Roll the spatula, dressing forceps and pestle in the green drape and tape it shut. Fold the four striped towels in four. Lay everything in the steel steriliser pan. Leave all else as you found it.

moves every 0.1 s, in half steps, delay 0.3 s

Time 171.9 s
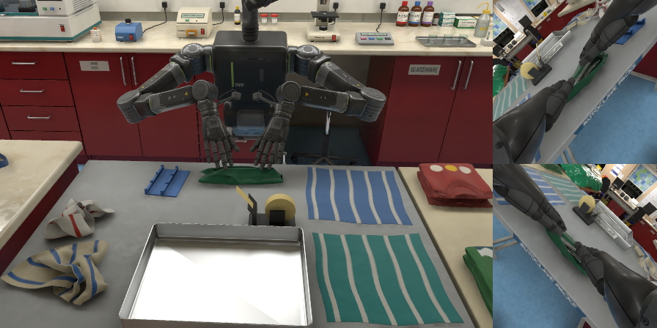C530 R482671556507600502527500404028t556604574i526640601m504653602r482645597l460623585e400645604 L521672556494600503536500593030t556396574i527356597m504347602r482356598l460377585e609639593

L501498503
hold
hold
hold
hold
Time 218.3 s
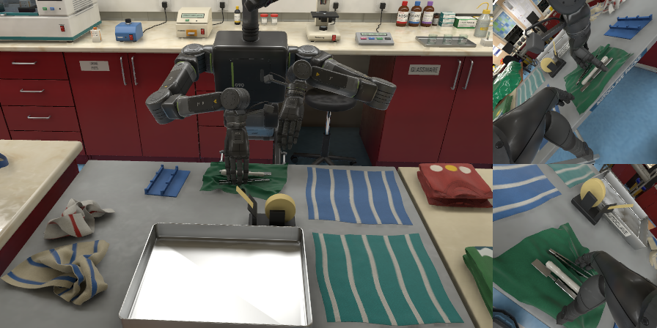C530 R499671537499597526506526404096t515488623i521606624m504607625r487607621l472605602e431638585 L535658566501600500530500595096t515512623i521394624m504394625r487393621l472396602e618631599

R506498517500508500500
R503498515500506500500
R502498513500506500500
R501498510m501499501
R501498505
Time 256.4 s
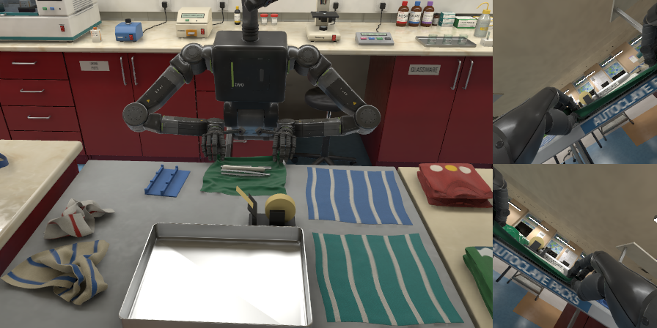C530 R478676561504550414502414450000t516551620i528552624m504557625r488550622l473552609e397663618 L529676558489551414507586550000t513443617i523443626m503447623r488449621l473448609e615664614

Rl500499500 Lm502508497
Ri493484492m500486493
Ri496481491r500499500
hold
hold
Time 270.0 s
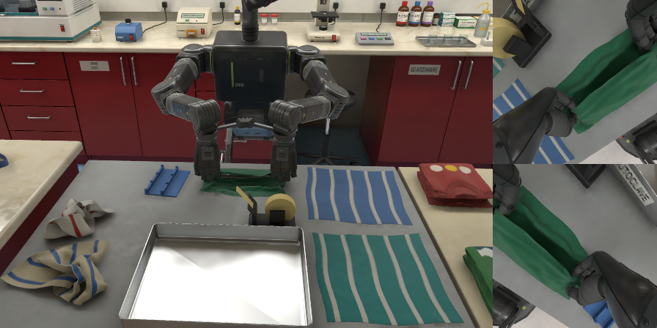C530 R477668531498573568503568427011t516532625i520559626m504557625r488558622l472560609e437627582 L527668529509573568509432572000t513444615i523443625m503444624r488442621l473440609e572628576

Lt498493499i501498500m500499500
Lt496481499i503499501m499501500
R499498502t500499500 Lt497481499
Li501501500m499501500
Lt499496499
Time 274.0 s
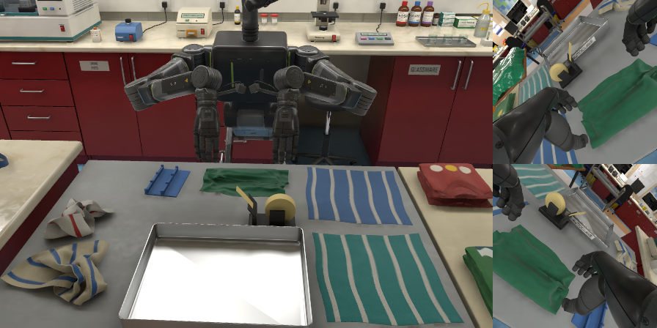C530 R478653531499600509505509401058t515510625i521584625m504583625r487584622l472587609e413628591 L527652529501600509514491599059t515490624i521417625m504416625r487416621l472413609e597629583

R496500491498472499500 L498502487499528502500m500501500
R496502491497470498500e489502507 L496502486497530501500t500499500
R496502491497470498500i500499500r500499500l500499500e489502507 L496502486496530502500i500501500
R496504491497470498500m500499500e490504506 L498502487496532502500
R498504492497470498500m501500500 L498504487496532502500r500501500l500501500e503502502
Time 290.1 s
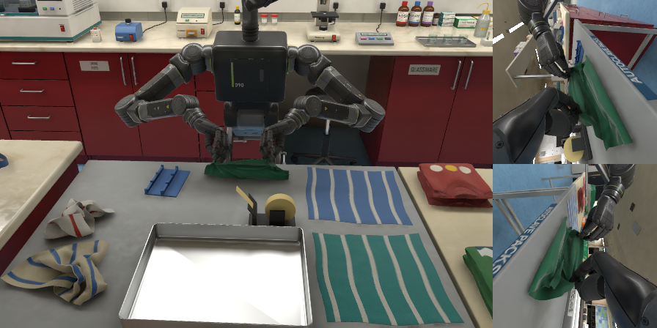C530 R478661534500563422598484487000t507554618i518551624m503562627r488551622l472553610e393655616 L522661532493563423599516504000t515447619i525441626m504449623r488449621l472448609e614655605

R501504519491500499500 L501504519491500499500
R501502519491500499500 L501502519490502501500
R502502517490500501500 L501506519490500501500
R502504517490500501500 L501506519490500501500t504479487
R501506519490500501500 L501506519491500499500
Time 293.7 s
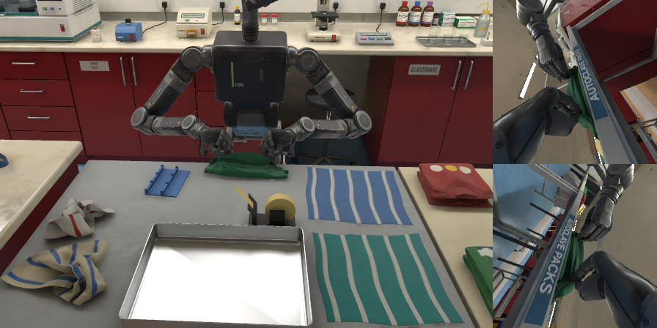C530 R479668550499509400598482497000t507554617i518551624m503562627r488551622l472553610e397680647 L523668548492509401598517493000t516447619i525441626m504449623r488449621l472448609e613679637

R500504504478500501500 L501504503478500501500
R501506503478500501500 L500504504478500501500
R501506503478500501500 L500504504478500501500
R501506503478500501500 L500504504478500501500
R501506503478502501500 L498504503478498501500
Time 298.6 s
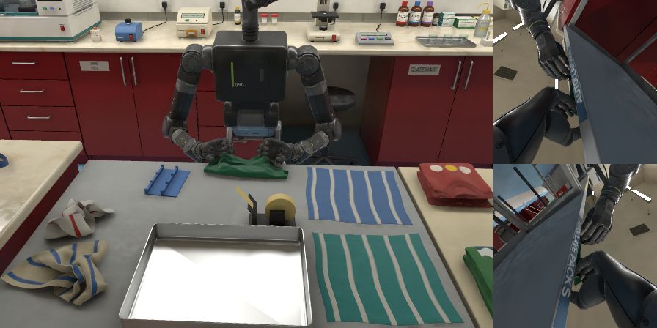C530 R479670552499465406599485505026t515526624i521567625m504568625r488568622l472570610e422696666 L523670550492465407598515486027t515474624i521432625m504432625r488432621l472430609e590696659

R498500515t500496500i500503500m500504500r500504500l500504500 L504500514t500504500i500497500m500497500r500497500l500497500
R497500521t500499500i500500501m500501500r500501500l500501500 L504500521t500501500i500499500m500499500r500499500l500499500
R495502525t500496500i500504501m500504500r500504500l500504500 L506500526t500504500i500497500m500497500r500497500l500497500
R495500529502500501500t501500500i500500499m500499500r500500499l501500500 L506500529503500499500t500501500i500499500m500499500r500499500l500499500
R496498528506500501500t500497500i500503499m500503500r500503500l500503500 L507498527507500500500t500503500i500498500m500497500r500498500l500497500
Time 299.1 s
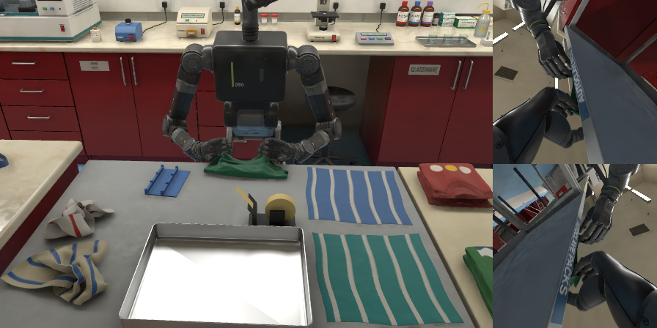C530 R479671555499465406599485505034t515522624i521571625m504572626r487572622l472574609e422696670 L524670552492465407598515486035t515478624i521428625m504428625r488427622l472426610e591695662

R496496528512500500500l500502500 L508498526512500500500m500498500
R496496523514500499500 L507496525514500499500
R497494521514500499500 L506494522514500499500i500499500r500499500
R498494520514500499500 L503492518514500499500
R498494515513500498500 L502494513513500498500
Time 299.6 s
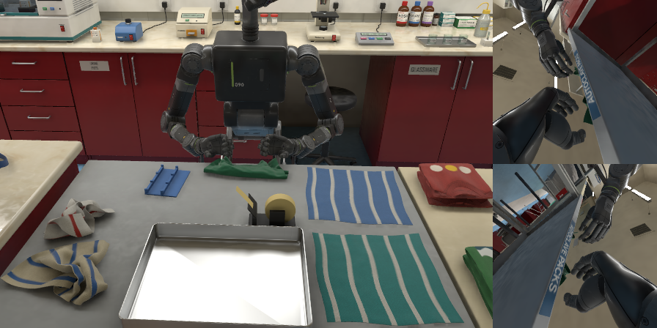C530 R477671561499470404599485504041t515519624i521575625m504575626r487575622l472577609e417693676 L526670559492470405598516487041t515481624i521426625m504425625r487425622l472422610e596693668

R499494509510500499500 L501494510510500499500
R500494504507500500500 L501494505507500500500
R499496502504500500500 L501496503504500500500
hold
hold
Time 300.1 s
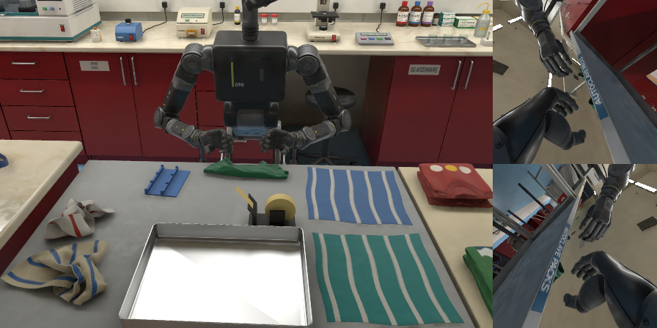C530 R477670565499480402599484502042t515519624i521575625m504575626r487576622l472578609e412690677 L527669563492480402598516489042t515482624i521425625m504425625r487424622l472422610e602690668

R499496497503500499500t500499500i500501500m500501500r500501500l500501500 L499496497504500500500t500501500i500499500m500499500r500499500
R499492495508500498500t500498500i500502500r500502500l500502500 L501494494508500502500t500502500i500498500m500498500r500498500l500498500
R499488490514500496500m500501500 L501488491514500504500
R498484487519502495500t500498500i500502500m500502500r500502500l500502500 L500486488519500504500t501503500i500498500m500498500r500498500l500498500
R499480486522502494500t500498500l500502500 L499480486523498504500
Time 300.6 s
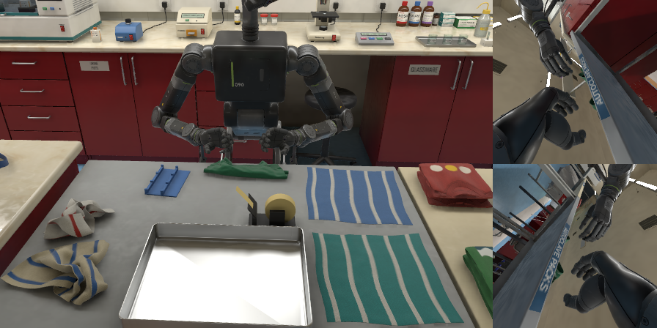C530 R477670565499482402599484502042t515518624i521575625m504576626r487576622l472578609e410689676 L527669563492482402598516489042t515482624i521425625m504424625r487424622l472422610e604689667

R497476485526502492500t500498500i500502501m500502500r500502500l500502500 L500478484528498504500t500502500i500498500m500498500r500498500l501498500
R498476483528502491500t500498500m500502500r500502500l500502500 L501478482529498505500i500498500r500498500
R498476483530500492500t500498500i500502500m500502500r500502500l500502500 L501478482530500504500t500502500i500497500m500498500r500497500l500497500
R498478483530500492500t500498500i500502500m500502500r500502500l500502500 L500478484529500505500t500502500m500498500
R499478486530502492500t500498500 L500478484529498505500t500503500i500498500m500498500r500498500
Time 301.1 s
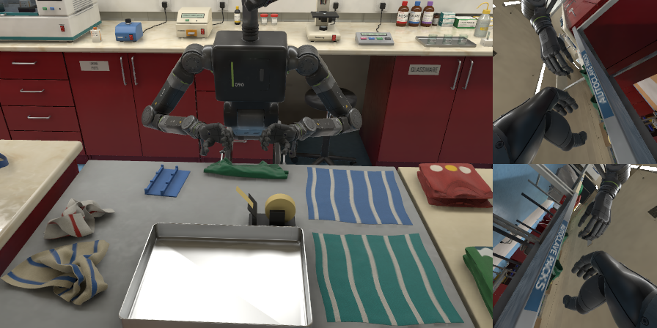C530 R476666562497498400598479498048t515516624i521578625m504578626r487579622l472581609e401685666 L527666560493498400597521493048t515485624i521422625m504421625r487421622l472419610e611685657

R499478486528502491500t500497500i500502500m500502500r500502500l500502500 L499480486529498505500m500498500l500499500
R498478487527502493500m500502500r500502500 L498482487530498504500t500502500i500498500m500498500r500498500l500498500
R498480487530500492500t500498500i500502500m500503500r500503500l500502500 L500482488530500504500t500502500i500498500m500498500r500498500
R499482490530500492500t500498500i500502500l501502500 L499484490531500506500t500502500i500498500m500498500r500498500l500498500
R500484493530502492500t500497500i500503500m500502500r500503500l501502500 L501484491529498505500t500502500i500498500m500498500r500498500l500498500
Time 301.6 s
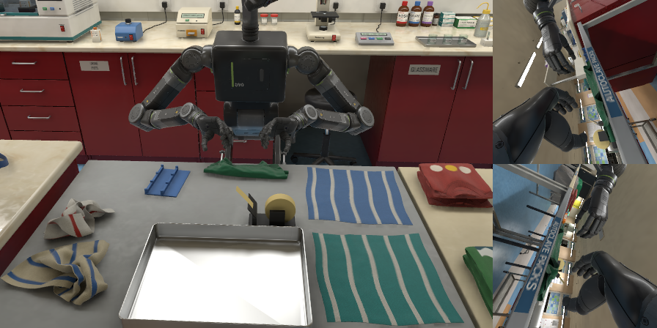C530 R476662558497524403596474490054t515513624i521581626m504581626r487581622l472584609e394677650 L527662556494523403596526500054t515488624i521419625m504419625r487418622l472416610e617677641

R500486496528502491500m500502500l500502500 L501486494529498505500t500502500i500498500m500498500r500498500
R500488496528502491500t500498500i500502500m500502500r500502500l500502500 L500488496529498505500t500502500i500498500m500498500r500498500l501498500
R500490496527502490500t500498500i500502500m500503500r500502500l500502500 L500492496530498508500t500502500i500498500r500498500
R499492497524504486500t500498500i500502500r500502500 L499494497528496511500t500503500i500498500m500498500r500498500l500498500
R500494500523504483500t500497500i500503500m500503500r500503500l500501499 L501494498524494514500i500498500r500498500
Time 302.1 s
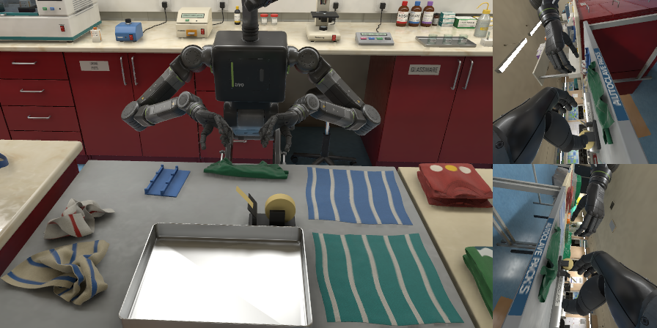C530 R476659556498549413594470481061t515509624i521585626m504585626r487586622l472588609e391669636 L527659554493549413595530510061t515491624i521415625m504415625r487415622l472412610e619669626

R500494500523506481500r500502500 L500492500523494516500t500502500i500498500m500497500r500498500l500499500
R500494500523506481500t500497500i500502500m500502500r500502500l500503499 L500494500522494517500t500502500i500498500r500498500l500498499
R500496500523508481500 L499494502524494518500t500502500i500498500m501498500r500498500l500497499
R503496499521506480500t500498500i500502500m500502500r500502500l499505498 L499496502524494518500t500502500i500498500m501498500r500498500
R503494499521506480500l500502499 L497494501525494517500t500502500i500498500m500498500r500498500l500498499
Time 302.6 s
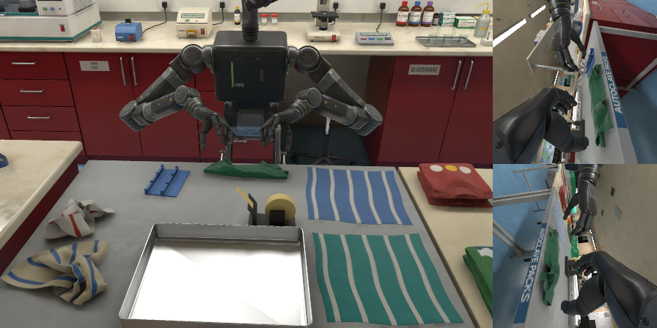C530 R476659556502565424589465473068t515506624i521588626m504588626r487589622l473588610e391668632 L527659553491565425591535519066t515494624i521413625m503413625r487412622l472411609e618668622

R503494499521506480500t500498500i500503500m500502500r500502500l500502499 L497496501523492516500t500502500i500498500m500498500r500498500
R503494502523508481500 L497494501523492516500t500502500i500498500m500498500r500498500l500498499
R503496502523508481500t500497500i500502500m500502500r500503500l499505498 L497496501523494516500t500502500i500498500m500498500r500498500
R503496502523506481500r500502500 L497494501524494518500t500502500i500498500m500498500r500498500l499495498
R504496500522506482500t500497500i500502500m501503500r500503500l499505498 L499496502524494518500t500502500i500498500m500498500r500498500l499495498
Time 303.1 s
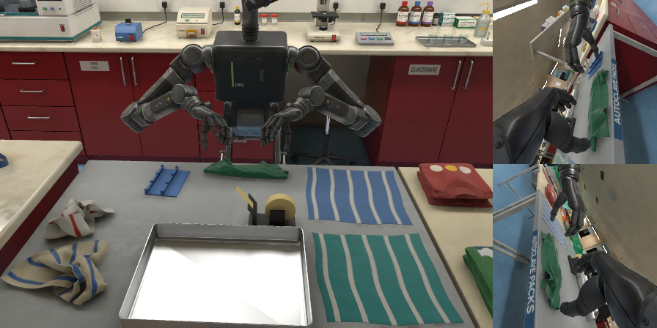C530 R477658556511577437581456460073t515503625i521591626m504591626r487591622l473590609e393668630 L526659554484577439584543532072t515497624i521410625m504410625r487409622l473410609e616668620

R504496500522506482500l499505498 L499496502525494517500t500502500i500498500m500498500r500498500l499495498
R505496503521506480500i500502500m500502500r500502500l499505498 L497498501523494516500t500502500i500498500m500498500r500498500l499495498
R503498502521508480500 L495496501523492516500t500502500m500498500
R503498502523508481500t501498500i500502500m500502500r500502500l500504498 L496498502523492516500t500502500i500498500m500498500r500498500l500496498
R504498500523506481500 L496496502524494518500t500502500i500498500m500498500l500496498
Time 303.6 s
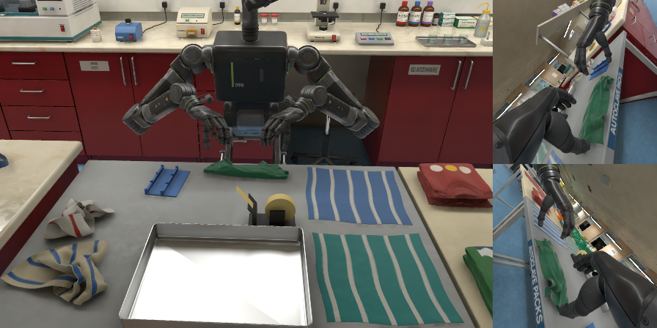C530 R478658556522586454570453446080t514499625i521594626m504594626r487595622l473593608e396669628 L525658554474586456574547547079t515500624i521406625m504406625r487406622l473408608e614669618

R504496500523506481500t500498500i500502500m500503500r500502500l500504498 L497498501524494518500t500502500i500498500m500498500r500498500
R504498500520506481500 L496498502525494517500t500502500i500498500m500498500r500498500l499495498
R505498503520508481500t500497500i500503500m500503500r500503500l499506498 L496498502523492516500t500502500i500498500m500498500r500497500l499495498
R507498504517512487500 L494496503517488510500t500503500i500498500m500497500l499495498
R507498504514516496500t500497500i499503500m500503500r500503500l499504498 L494498503512484503500i500498500r501498500
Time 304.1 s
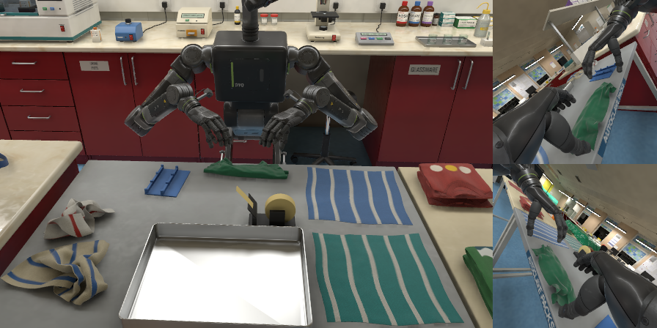C530 R480658557533589468560454434085t515497624i521597626m504597626r487597622l473594607e398671627 L524658555464588471565547560084t515503624i521403625m504404625r487403622l473406607e612670618

R510500503509520505500t500498500i499502500m500503500r500503500l500503499 L492500507506480494500t501503500i500497500m500497500r501497500l500497499
R511502504503524511500t500497500i500503500m500503500r500503500l500503499 L490502506503476490500r500497500
R512502507502528513500t500497499i500502499m500503499r501503500l500502499 L489502507501472487500t500503500i500497500m500496500r500496500l500497498
R510502506502528513500t500497499i500503499m500504500r501504500l500502499 L489502507501472487500m500498500r500498500
R510502506502524513500l500502499 L489504507501476487500t500503499i500498499m500497500r500497500l500496498
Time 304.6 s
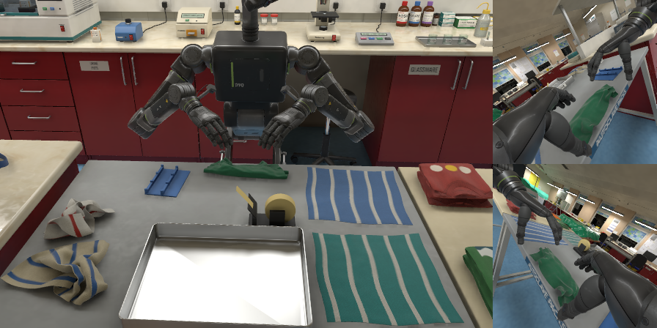C530 R482659557537590475548459422094t515492624i521601626m504601626r487601622l472601604e401672625 L522659555461590479555541573093t515507624i521399625m504400625r488400622l472400605e609672616

R509502505501518510500m500501500r500501500 L490502506502480489500m500497500
R507502504502514508500t500499500i500503499m500501500r500501500 L493500505501486491500t500502499i500496499r500497500l499496498
R505500503500510507500t500499500 L495498504499490495500
R503498502500506504500 L498500503499494497500t500501500
hold
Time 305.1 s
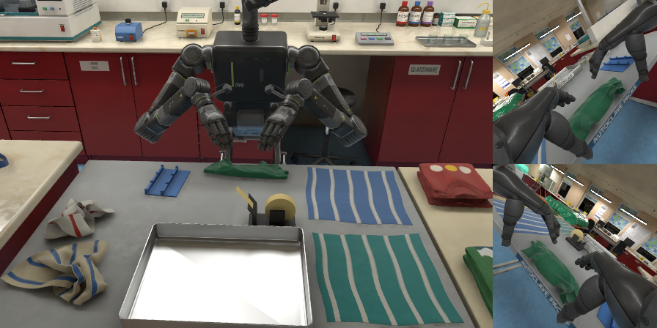C530 R484660558522593471534465413096t515489623i521604625m504606626r488606622l472604603e409674618 L520660556476593473542535584096t515511623i521399626m504395625r488395622l472398603e601673609

hold
hold
hold
hold
hold
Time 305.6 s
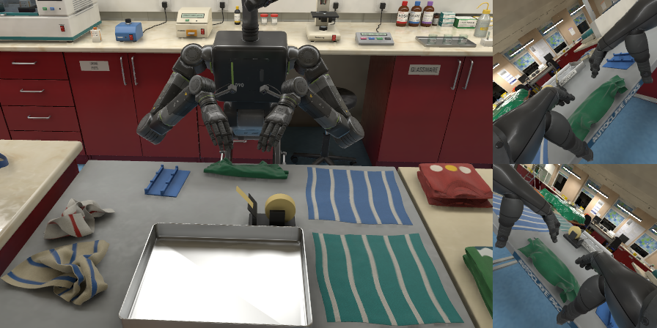C530 R484660558518594470531466411096t515488623i521606624m504606626r488607622l472604603e411674616 L520660557479594472539534586096t515512623i521396625m504394625r488393622l472396602e598674608

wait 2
Lt505497501i500496499m500499500
Lt534476502i501486494m500491499r500498499l500499500
Lt557446489i503477487m500478494r499488496l498496497
Lt551421469i504472480m500465485r497480491l495493495
Lt513414454i504476480m500469484r496475485l491486489
Lt486437463m501480487r496477482l491485487
Lt480466479m501489490l493488487
Lt487487492i501494493r499491492
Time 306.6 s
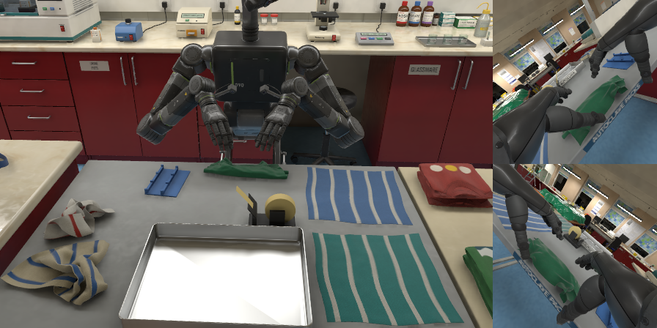C530 R484660558518594470531466411096t515488623i521606624m504606626r488607622l472604603e411674616 L520660557479594472539534586074t573461613i524374614m504370619r486380617l470394602e598674608

Lt492496499i501496496r500496496
Rt505502501i500502499 Lt496498499
Rt532521502i501509496m500508499r499503499l500501499 Lt498499500i500498497
Rt556552490i504525486m500519495r498512496l498505497 Li500498497r500501500
Rt552578470i505534476m500533487r496527486l494508495 Li500500499r499497496
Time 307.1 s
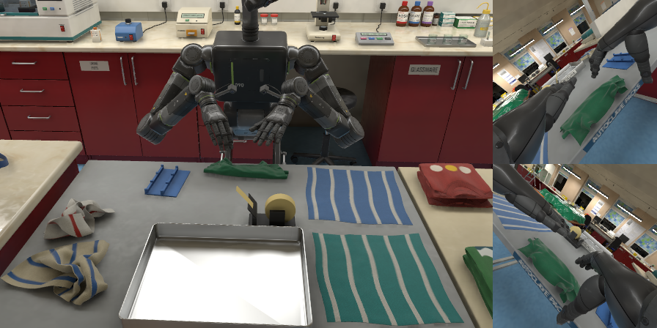C530 R484660558518594470531466411096t515488623i521606624m504606626r488607622l472604603e411674616 L520660557479594472539534586029t558397575i527358599m505347603r482355598l461380589e598674608

Rt516587454i505528477m500536480r496530480l491514488
Rt485566461m501520488r497519486l491513487 Lt501500500
Rt477536478i501506493m501510491r499509492 Lr500497496
Rt489512492i500503496m500505494r499505494 Lt499500500r500501500
Rt494504498i500503496l498504495 Lr500497496
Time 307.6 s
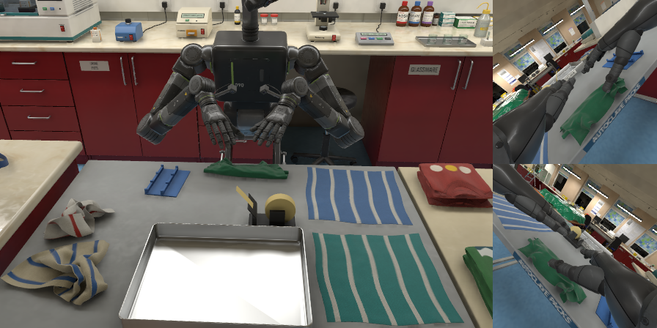C530 R484660558518594470531466411057t579567597i526637605m504642613r484633609l466612597e411674616 L520660557479594472539534586029t556396574i527357597m505347602r483358602l461380589e598674608

R501502503t496502500 L499502502
R501510503498500499500t496501501 L498508503
R502520504497500498500t499501500 L496518502497500501500
R505528503494500499500 L494528503495500501500
R507536504492500498500 L492540502492500502500
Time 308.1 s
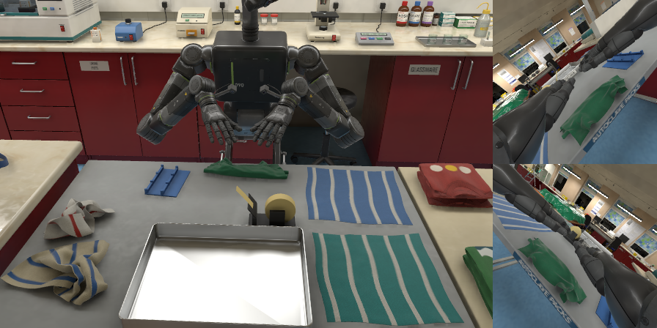C530 R484660558518594470531466411029t557603575i526641601m504653602r482644598l461619590e411674616 L520661557479594472539534586029t555396574i527357597m505347602r483359602l461380589e598674608

R507548504490500497500 L492550502491502504500
R505554503490500497500 L495556501491502504500
R505556503 L496556502494500503500
R505552503497500498500 L496552502
R502546501 L496544502
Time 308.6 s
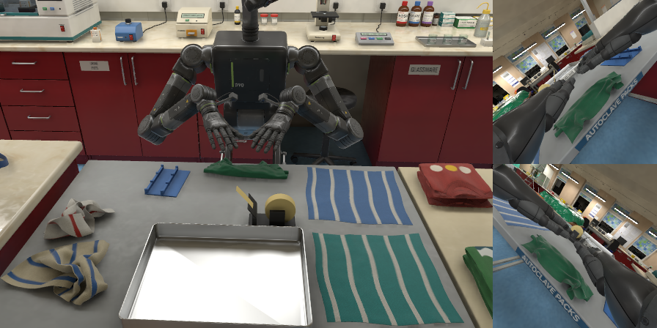C530 R486668558520592466531461413028t557604574i526641601m504653602r482645597l461619590e410679624 L518669557478592468539539584029t555396574i527357597m505347602r483358601l461380589e600678615

R500536500e493506524 L499536502
R502526501 L499526502r500501500
R501516503 L499516502r500497496
L499506502
hold
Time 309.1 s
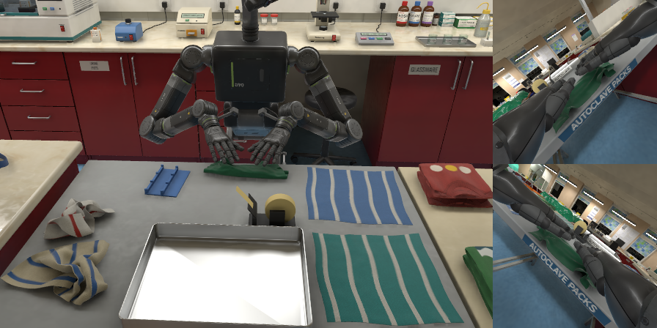C530 R487681558521590463530458414028t557604574i526641601m504653602r482645597l461619590e408683634 L517682557476591465538541583029t555396574i527357597m505347602r483358601l461380589e602683626

hold
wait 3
R500500500 L501500503
L501502503l500498497
R501500503
R501500503 L500502500
